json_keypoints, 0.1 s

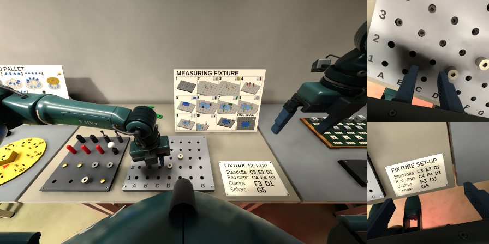R 332 -306 242, 0 0 -100, 0 -100 0, 110. L 324 98 67, 0 -1 -100, 21 -98 0, 32. Base. Head 0 44. Camera 112 0 479, 72 0 -69, 0 -100 0
{"right": {"points": [331.8, -305.9, 362.5, 332.2, -241.3, 242.3, 332.3, -371.3, 242.6]}, "left": {"points": [323.9, 98.5, 186.7, 329.2, 72.7, 66.8, 318.6, 123.2, 66.5]}, "base": [0.0, 0.0, 0.000], "head": [0.000, 0.767]}

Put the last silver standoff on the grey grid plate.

{"right": {"points": [331.8, -305.6, 362.6, 332.3, -241.0, 242.4, 332.3, -371.0, 242.9]}, "left": {"points": [314.9, 149.3, 190.4, 319.3, 121.2, 70.5, 310.4, 176.1, 70.2]}}
